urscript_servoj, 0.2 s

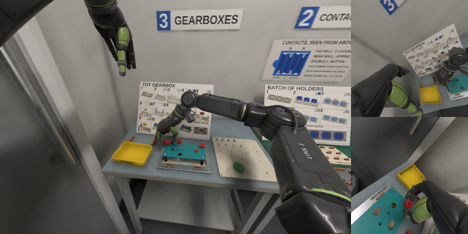R joints 100 50 -95 87 117 -64 -37, 523 -197 58, -2 -3 -100, 36 93 -3, 27, tips 15 25 124, 24 66 125, 6 68 125, -10 43 56, -22 42 51. L joints 128 -8 -71 38 86 -95 30, 515 -81 388, -1 0 -100, -94 33 1, 96, tips 15 12 123, 21 -106 124, 4 -106 125, -13 -107 122, -28 -104 102. Torso joints 259. Base. Camera 104 -41 445, 79 -37 -50, -42 -91 0
servoj([1.7380, 0.8778, -1.6627, 1.5172, 2.0358, -1.1089, -0.6458]) # right
rq_move(183) # right
set_thumb([0.015, 0.025, 0.124]) # right
set_index([0.024, 0.066, 0.125]) # right
set_middle([0.006, 0.068, 0.125]) # right
set_ring([-0.010, 0.043, 0.056]) # right
set_little([-0.022, 0.042, 0.051]) # right
servoj([2.2390, -0.1333, -1.2463, 0.6659, 1.4943, -1.6644, 0.5276]) # left
rq_move(0) # left
set_thumb([0.015, 0.012, 0.123]) # left
set_index([0.021, -0.106, 0.124]) # left
set_middle([0.004, -0.106, 0.125]) # left
set_ring([-0.013, -0.107, 0.122]) # left
set_little([-0.028, -0.104, 0.102]) # left
set_torso([0.259])
set_base([0.000, 0.000, 0.0000])

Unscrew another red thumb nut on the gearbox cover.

servoj([1.8482, 0.9311, -1.7917, 1.7003, 1.7929, -0.9404, -0.1029]) # right
rq_move(177) # right
set_thumb([0.015, 0.024, 0.124]) # right
set_index([0.024, 0.068, 0.125]) # right
set_ring([-0.010, 0.042, 0.057]) # right
set_little([-0.022, 0.041, 0.052]) # right
servoj([2.2394, -0.1341, -1.2462, 0.6623, 1.4943, -1.6644, 0.5250]) # left
set_base([0.000, 0.000, -0.0006])
